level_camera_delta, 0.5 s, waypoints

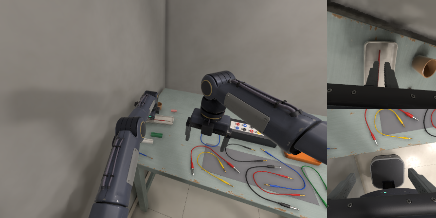R 144 421 362, 0 100 0, 92 0 -40, 110. L -70 664 789, 0 93 38, 15 -37 92, 11. Camera 701, 0 61 80, 100 0 0

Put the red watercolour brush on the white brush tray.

R500500500500500500500 L527432448
